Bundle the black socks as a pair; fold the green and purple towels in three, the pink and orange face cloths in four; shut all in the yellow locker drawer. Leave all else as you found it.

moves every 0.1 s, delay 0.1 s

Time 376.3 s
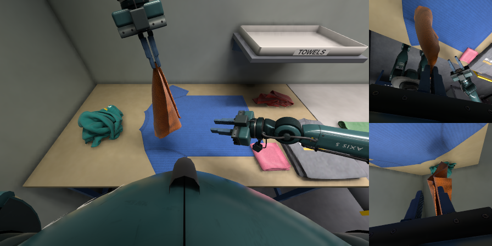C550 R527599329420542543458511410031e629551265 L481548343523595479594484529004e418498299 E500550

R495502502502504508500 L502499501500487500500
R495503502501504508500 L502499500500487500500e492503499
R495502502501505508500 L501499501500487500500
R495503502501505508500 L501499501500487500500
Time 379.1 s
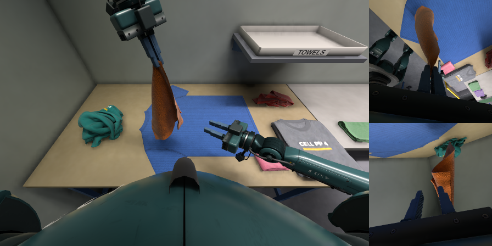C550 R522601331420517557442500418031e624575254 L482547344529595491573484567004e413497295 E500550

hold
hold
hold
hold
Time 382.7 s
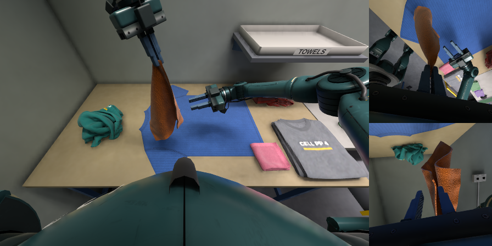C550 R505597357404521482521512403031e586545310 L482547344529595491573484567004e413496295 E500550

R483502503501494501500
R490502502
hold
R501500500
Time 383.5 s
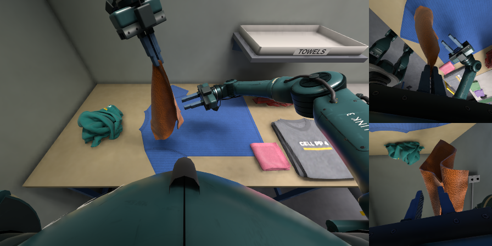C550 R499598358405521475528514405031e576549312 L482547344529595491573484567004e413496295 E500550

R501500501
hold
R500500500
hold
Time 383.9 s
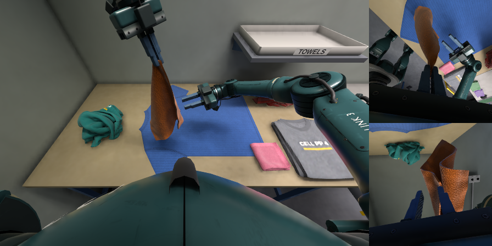C550 R499598359405521475528514405031e576549312 L482547344529595491573484567004e413496295 E500550

hold
hold
hold
hold
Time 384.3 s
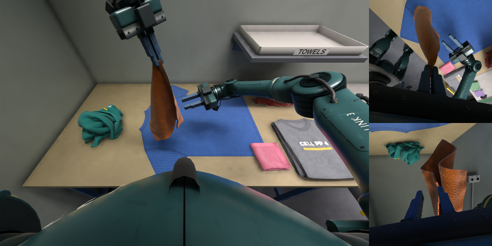C550 R499598359405521475528514405031e576549312 L482547344529595491573484567004e413496295 E500550

R498501496
R496502492
R494502491
R493503492
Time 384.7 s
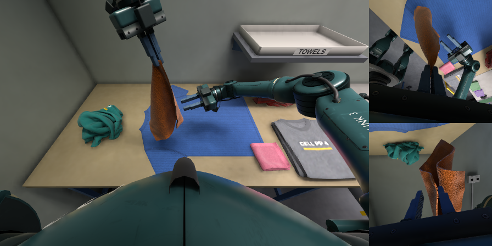C550 R498598356405521475528514405031e577548312 L482547344529595491573484567004e413496295 E500550

R492503494
R492503495
R491502496
R490502496
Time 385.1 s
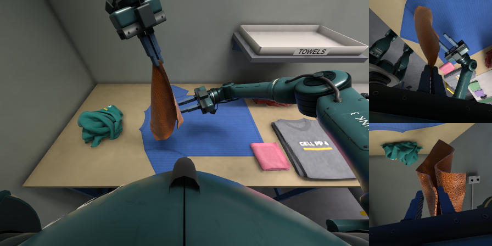C550 R495599354405521475528514405031e578548312 L482547344529595491573484567004e413496295 E500550

R489502496
R489503497
R489503498
R489502498
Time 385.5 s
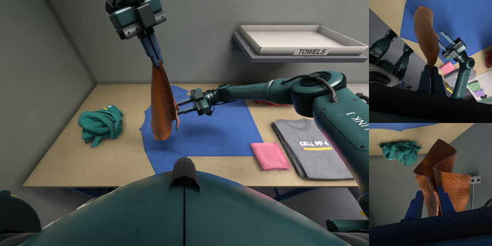C550 R490600353405521475528514405031e576548312 L482547344529595491573484567004e413496295 E500550

R492501499
hold
hold
hold
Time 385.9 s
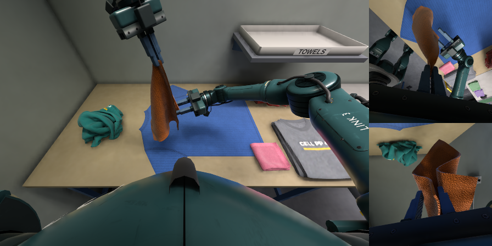C550 R487601352405521475528514405031e574549313 L482547344529595491573484567004e413496295 E500550

hold
hold
hold
hold
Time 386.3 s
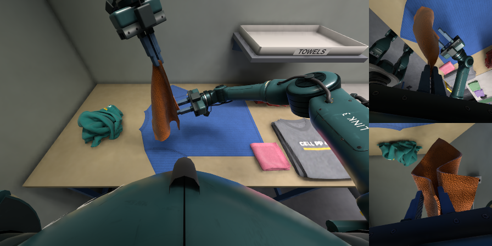C550 R488601352405521475528514405031e574549313 L482547344529595491573484567004e413496295 E500550

R500500500500500500487
hold
hold
hold
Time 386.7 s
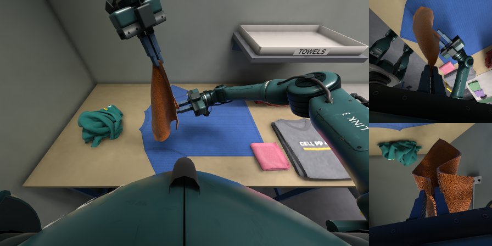C550 R488601352405521475528514405018e574549313 L482547344529595491573484567004e413496295 E500550

R500500500500499500482
hold
R500500500
hold
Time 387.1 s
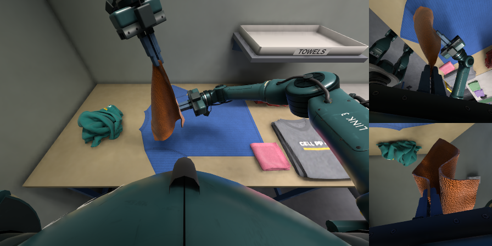C550 R488601352406521474529514405003e574549313 L482547344529595491573484567004e413496295 E500550

hold
hold
hold
hold
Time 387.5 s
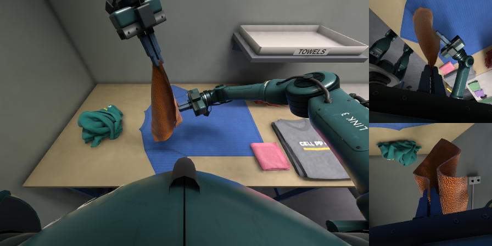C550 R488601352406521474529514405003e574549313 L482547344529595491573484567004e413496295 E500550

hold
hold
hold
hold
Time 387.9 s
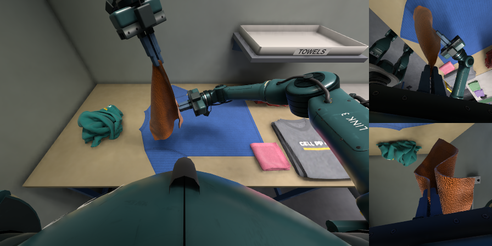C550 R488601352406521474529514405003e574549313 L482547344529595491573484567004e413496295 E500550

hold
hold
hold
hold
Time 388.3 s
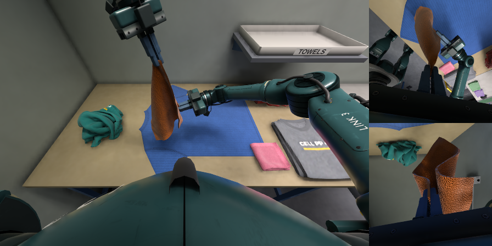C550 R488601352406521474529514405003e574549313 L482547344529595491573484567004e413496295 E500550

hold
hold
hold
hold
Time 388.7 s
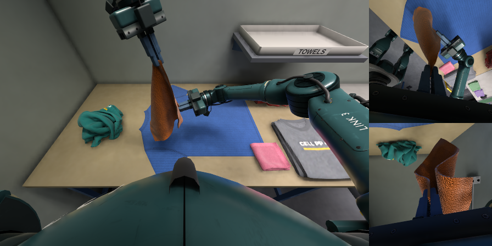C550 R488601352406521474529514405003e574549313 L482547344529595491573484567004e413496295 E500550

hold
hold
hold
hold
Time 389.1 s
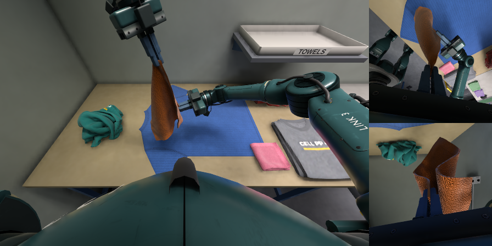C550 R488601352406521474529514405003e574549313 L482547344529595491573484567004e413496295 E500550

hold
hold
hold
hold
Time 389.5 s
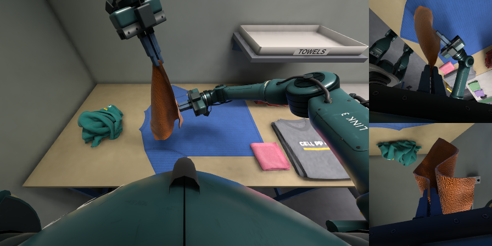C550 R488601352406521474529514405003e574549313 L482547344529595491573484567004e413496295 E500550

hold
hold
hold
hold
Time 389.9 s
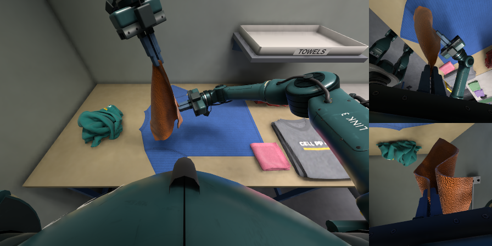C550 R488601352406521474529514405003e574549313 L482547344529595491573484567004e413496295 E500550

hold
hold
R500500501499506499500e507490499 L500500502500506500500
R500500501498512499500 L501500504501512501500
R501500501498515499500e521487496 L502500505501516501500
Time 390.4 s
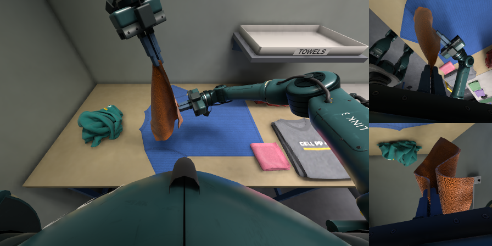C550 R487601352405521477526513404003e574548313 L482547344529595490574484565004e414497296 E500550

R502500501498514499500 L502500504500516501500
R502499501498515498500 L501499505500516501500
R502499501497515499500 L500500505501516501500
R502499501497515499500 L500500505501516501500
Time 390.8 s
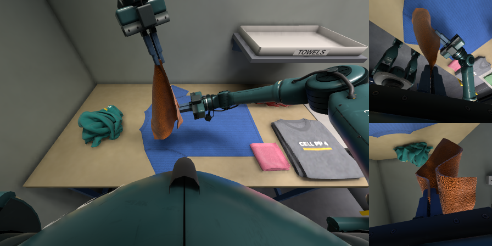C550 R488601353403522496506510401003e583544311 L483547346525596484587485546004e418499300 E500550

R503500501498514499500 L501500504501516501500e513502506
R504499500498514499500 L501500504501516501500e514501505
R505499499498515499500 L500500504501516501500e513501505
R505499499497515499500 L499500504500516501500
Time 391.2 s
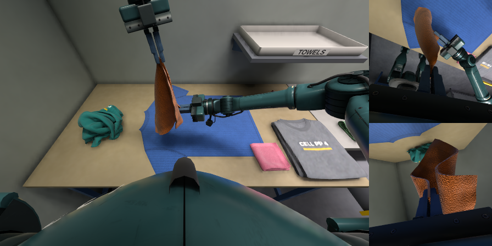C550 R489601353404524516485506401003e592546307 L483547348520596481596486525004e423500302 E500550

R505499499497515499500 L500500503500516502500
R505500499498514499500 L500500503501517502500
R506500498498514499500 L500500503501517501500
R506499498498515499500 L499500503501516501500
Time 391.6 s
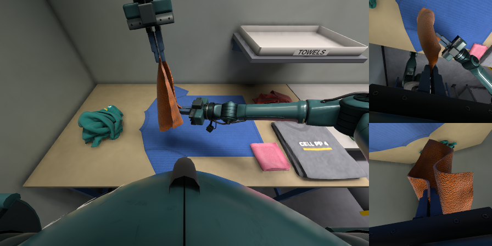C550 R491601352410527534465503406003e601556300 L483547349512597477599488502004e428502304 E500550

R508500498497515499500 L498500503500516501500
R510499500498515499500 L499500503500516501500
R509499500498515498500 L499500503501516501500
R508499498497511496500 L498500503501516501500
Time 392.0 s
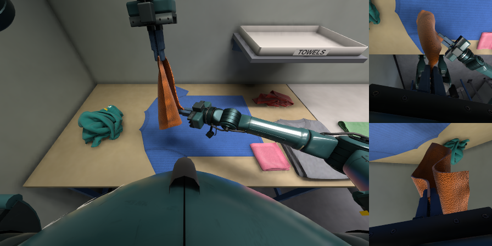C550 R493600351419530550448501415003e603578286 L483547351506597476597489479004e432504306 E500550

R508498496497505494500 L498500502502516501500e508498501
R508497493497499492500 L499501502502516501500
R508498490496497490500 L499501503502516501500
R509497489496496489500 L498501503502516501500
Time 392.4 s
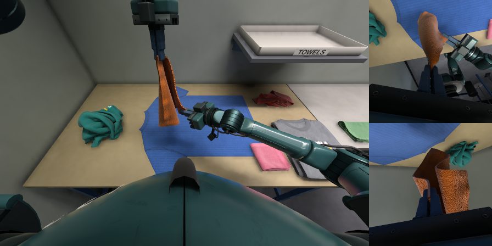C550 R497600349426538556441503420003e603582283 L482547352499597477590491457004e435503306 E500550

R509496488496496489500 L498501503502516500500
R511495489496495490500e511474508 L498501502502515500500
R512494489496495490500e510474507 L497501502502515501500
R513493491497495490500e508476506 L497501502503516501500
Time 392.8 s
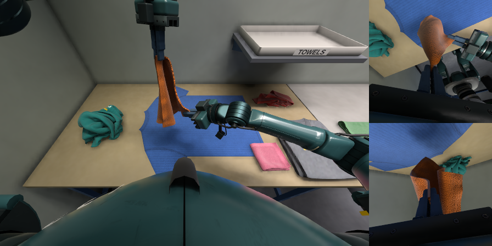C550 R501598345430552549446507416003e608573286 L481547353494598481578493438004e436504307 E500550

R512492492497496489500 L497501502503516500500
R513492495496496489500 L497501502503516500500
R513491497496496488500 L497501502503516500500
R515489500497497487500 L497501501504516500500e493495496
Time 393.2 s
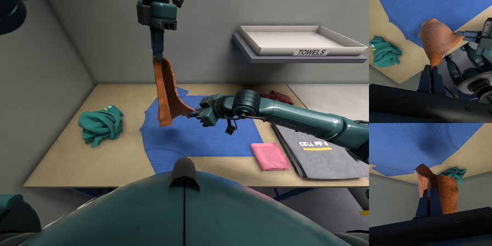C550 R506595341436564542453510412003e611564289 L480548354489598486562496422004e435504306 E500550

R517486501497498485500 L496501500505515500500
R519483502497499484500 L495501500505515499500
R520480504498499484500 L494501500505515499500
R520478505498499484500 L493501500505515499500
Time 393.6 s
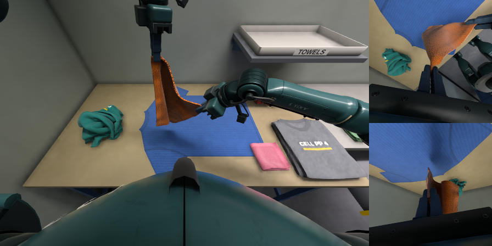C550 R513590342449578537458515410003e610555292 L478548354487599495543501410004e431502305 E500550

R519477505497499484500 L493501500506515499500
R517476505497499484500 L494501499506514499500
R516476506498498485500 L494502499505514499500
R514474506499495486500 L494502500505511499500e484498494
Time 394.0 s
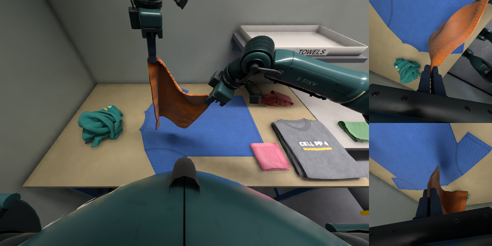C550 R521580344468589533464521409003e607545297 L476549354489599506524508403004e424502303 E500550

R512474507499493487500 L495502501506508498500e484498493
R510473507499491488500e488473508 L496502500506506497500
R510472509499491488500e489470506 L495503500506507497500
R509470510499491488500 L495503500506507498500
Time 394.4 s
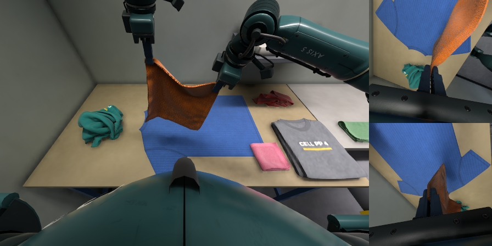C550 R526570347482594530476525406003e603536301 L473550354493599515511516402004e417501301 E500550

R508469511499491488500 L496503500506506498500
R507468512499491488500 L496503500505506498500
R506470512499492488500 L496503500505506497500
R504481507499495492500
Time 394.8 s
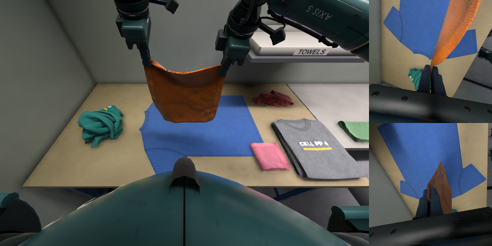C550 R530556352495596527493526404003e597525303 L472551354498597523503523403004e411503298 E500550

R501493502
hold
hold
R500500500
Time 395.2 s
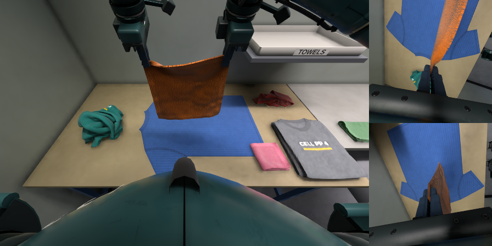C550 R531552353501597526499526403003e593521304 L471552354500597526500526403004e409503297 E500550

L499500500
L500500500501501500500
L500500500
hold
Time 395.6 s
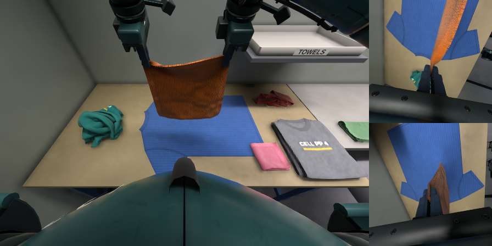C550 R531552353501597526499526403003e594521304 L471552354500597526500526403004e409503297 E500550

hold
hold
hold
hold
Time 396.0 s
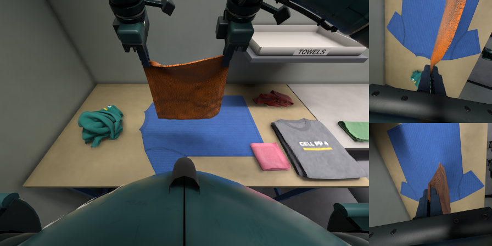C550 R531552353501597526499526403003e594521304 L471552354500596526500526404004e408503297 E500550

hold
hold
hold
hold
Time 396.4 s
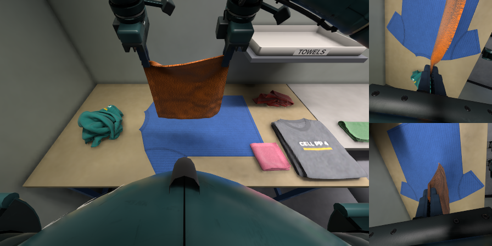C550 R531552353501597526499526403003e594521304 L471552354500596526500526404004e408503297 E500550

hold
hold
hold
hold
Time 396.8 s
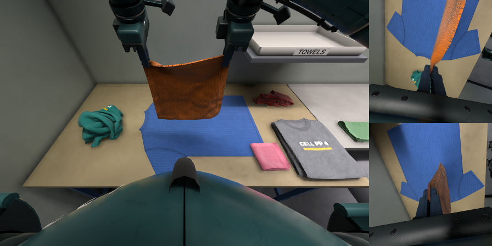C550 R531552353501597526499526403003e594521304 L471552354500596526500526404004e408503297 E500550

hold
hold
hold
hold
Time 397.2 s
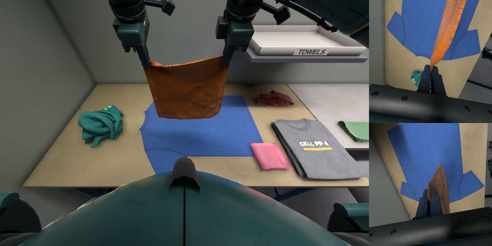C550 R531552353501597526499526403003e594521304 L471552354500596526500526404004e408503297 E500550

hold
hold
hold
hold
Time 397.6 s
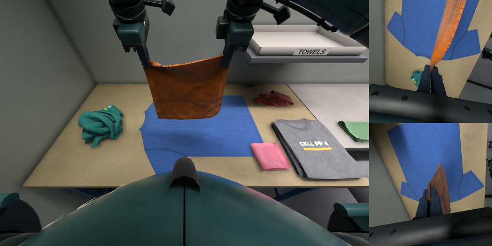C550 R531552353501597526499526403003e594521304 L471552354500596526500526404004e408503297 E500550

hold
hold
hold
hold
B498496500
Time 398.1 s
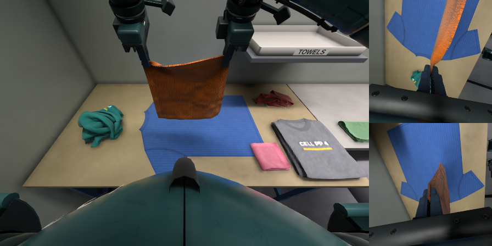C550 R531552353501597526499526403003e594521304 L471552354500596526500526404004e408503297 E500550

B495489500
B491482500
B488476499
B485471499
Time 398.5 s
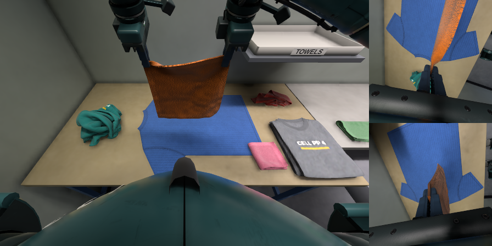C551 R531552353501597526499526403003e594521304 L471552354501597526500526403004e409503297 E500550

B483468499
B482466500
B481464499
B482463499
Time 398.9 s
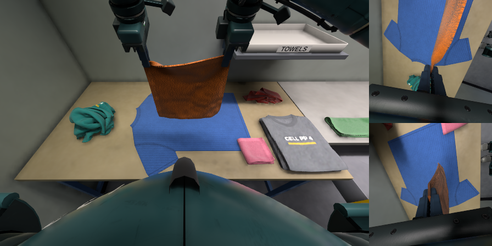C550 R531552353501597526499526403003e594521304 L471552354500596526500526404004e408503297 E500550

B483466499
B484469500
L499500501500500500500 B486474500
B489479500
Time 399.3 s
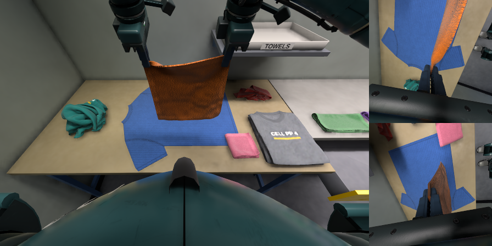C550 R531552353501597526499526403003e593521304 L471552354500596526500526404004e408503297 E500550

B493485499
B496492499
hold
hold
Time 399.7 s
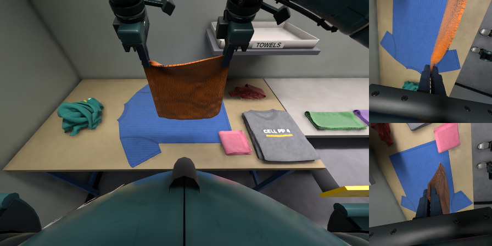C550 R531552353501597526499526403003e593521304 L471552354500596526500526404004e408503298 E500550

hold
hold
hold
hold
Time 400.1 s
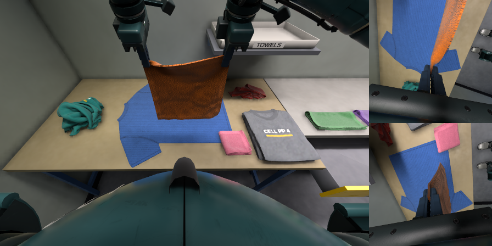C550 R531552353501597526499526403003e594521304 L471552354500597526500526403004e409503297 E500550

R500502500 L500502500
R500509500e500509500 L500508500e500508500
R500517500e500517500 L500517500e500517500
R500524500e500523500 L500524500e500523500
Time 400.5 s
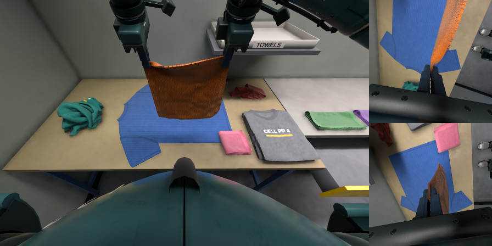C550 R531552353501597526499526403003e594522304 L471552354500596526500526404004e409504298 E500550

R500527500e501524500 L499527500e499524501
R500526500e501524500 L500526500e499524501
R500521500e500521500 L500521500e500521500
R500519500e499520500 L500519500e501520500
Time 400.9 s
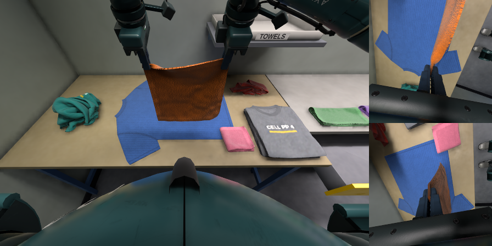C550 R531554353501597526499526403003e594522304 L471554354500597526500526403004e408504298 E500550

R500521500e500521500 L500520500e500521500
R500520500e500521500 L500520500e500521500
R500521500e500521500 L500521500e500521500
R500520500e500520500 L500520500e500520500
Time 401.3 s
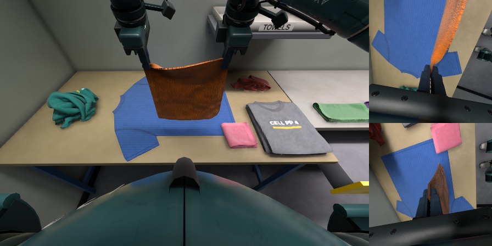C550 R531553353501597526499526403003e594522304 L471553354500597526500526403004e408504298 E500550

R500519499e500520500 L500519500e500519500
R500513500e499516500 L500513500e501516499
Re499509500 Le502509499
hold
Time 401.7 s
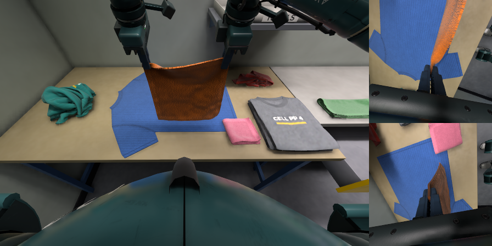C550 R531553353501597526499526403003e594522304 L471553354500597526500526403004e408504298 E500550

hold
hold
hold
hold
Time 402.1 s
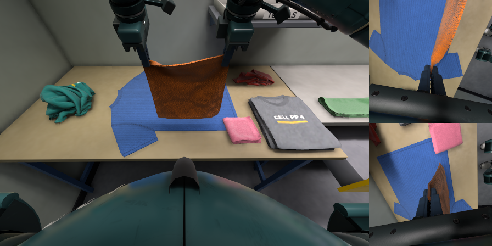C550 R531551353501597526499526403003e594521304 L471551354500597526500526403004e409503297 E500550

hold
hold
R500501514504499500500 L498501515504500500500
R500501529508499500500 L496501528508500500500
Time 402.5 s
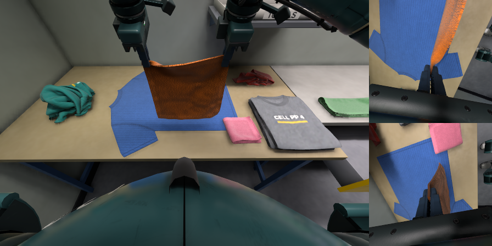C550 R531552353501597526499526403003e594521304 L471552354500597526500526403004e409503297 E500550

R500503533510499500500 L495502532510500500500
R500504529510499500500 L496503528511500500500
R500504522511499500500 L497504521511500500500
R500505515510499500500 L498505515510500500500
